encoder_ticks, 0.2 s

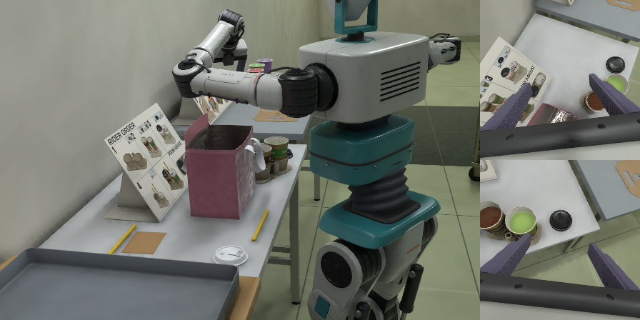R joints 61 81 -65 126 -118 62 42, 490 -330 222, 57 8 -82, 13 -99 0, 110. L joints 90 17 -69 85 -116 85 41, 615 4 361, 53 -22 -82, -39 -92 0, 109. Torso joints 395. Base. Camera -789 1151 775, 71 -61 -36, -67 -74 -5
2745,2969,1313,3482,706,2756,2527,110,3074,2241,1260,3012,731,3012,2517,109,395,0,0,2048

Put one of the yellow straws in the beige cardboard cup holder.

2745,2966,1313,3481,704,2759,2528,110,3073,2244,1261,3013,733,3011,2514,109,395,8,1,2113
